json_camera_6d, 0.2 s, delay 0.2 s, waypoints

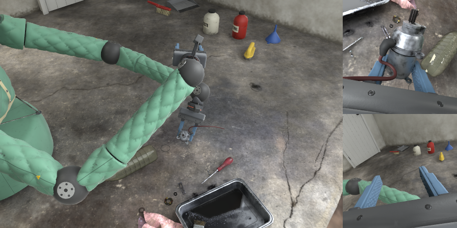R 64 -243 1063, 3 -56 83, 100 8 2, 72. L 59 100 1282, -32 95 3, -93 -32 17, 45. Camera 1093, -2 -74 -67
{"right": {"position": [0.064, -0.243, 1.063], "rotation": [0.078, -0.822, -0.565, 0.996, 0.081, 0.020], "gripper": 0.072}, "left": {"position": [0.059, 0.100, 1.282], "rotation": [-0.175, -0.027, -0.984, -0.932, -0.319, 0.174], "gripper": 0.045}}

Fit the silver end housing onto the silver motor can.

{"right": {"position": [0.064, -0.248, 1.058], "rotation": [0.076, -0.822, -0.565, 0.997, 0.077, 0.021], "gripper": 0.072}, "left": {"position": [0.070, 0.135, 1.258], "rotation": [-0.333, 0.201, -0.921, -0.925, -0.259, 0.278], "gripper": 0.035}}
